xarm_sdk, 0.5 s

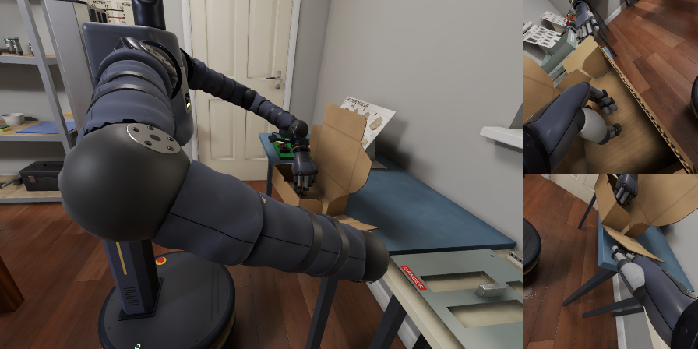R 442 -384 748, 4 8 -100, 40 91 9, 28, tips 55 104 74, 26 141 101, 4 153 103, -18 145 97, -40 123 85. L 486 -14 758, 0 -4 -100, -4 100 -4, 23, tips 15 -28 124, 24 -66 125, 6 -66 125, -10 -40 66, -22 -39 60. Base. Camera 209 -732 1182, 17 88 -44, 98 -16 6
right.set_servo_cartesian([442.3, -383.5, 747.9, 174.9, 0.0, 156.4])
right.set_gripper_position(247)
right.move_thumb(55.2, 103.8, 74.3)
right.move_index(26.1, 140.7, 100.6)
right.move_middle(4.3, 152.7, 102.5)
right.move_ring(-18.1, 145.3, 97.2)
right.move_little(-40.1, 122.8, 85.1)
left.set_servo_cartesian([485.6, -14.4, 758.1, -177.6, -0.1, -178.0])
left.set_gripper_position(202)
left.move_thumb(15.5, -27.8, 124.0)
left.move_index(23.6, -65.6, 125.1)
left.move_middle(6.1, -65.6, 125.2)
left.move_ring(-9.6, -39.8, 65.7)
left.move_little(-21.5, -39.1, 59.6)
base.move(0.0, 0.0, 0.0)

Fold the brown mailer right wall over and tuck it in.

right.set_servo_cartesian([451.4, -354.3, 810.6, 182.0, -0.2, 161.7])
right.set_gripper_position(251)
right.move_index(26.4, 143.4, 96.9)
right.move_middle(4.3, 153.4, 102.1)
right.move_ring(-18.0, 145.3, 97.3)
right.move_little(-40.0, 122.6, 85.6)
left.set_servo_cartesian([485.3, -13.2, 746.0, -177.1, -0.3, -178.1])
left.set_gripper_position(193)
left.move_thumb(12.9, -28.2, 124.3)
left.move_middle(6.1, -65.6, 125.1)
left.move_ring(-9.7, -40.0, 65.2)
left.move_little(-21.0, -39.5, 59.2)
